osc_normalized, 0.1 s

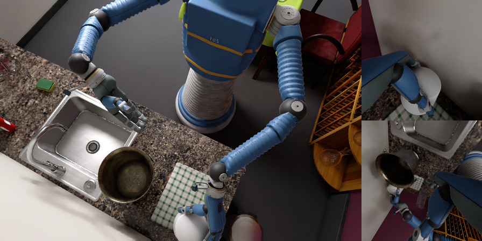R 788 -96 1305, 19 98 0, -4 1 -100, 154, tips 26 -42 182, 37 190 182, 7 191 183, -22 191 177. L 1053 312 1053, 55 -38 -75, -52 -85 5, 154, tips 26 17 196, 37 -170 197, 7 -161 200, -22 -161 194. Camera 1021 230 2220, -33 -16 -93, -45 89 1

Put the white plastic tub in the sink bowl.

[0.000, 0.000, 0.000, 0.000, 0.000, 0.000, -1.00, 0.000, 0.000, 0.000, 0.000, 0.000, 0.000, 0.000, 0.000, 0.000, 0.000, 0.000, 0.000, -0.027, -0.031, 0.064, -0.031, -0.031, -0.001, -0.84, 0.000, 0.000, 0.000, 0.000, 0.000, 0.000, 0.000, 0.000, 0.000, 0.000, 0.000, 0.000]
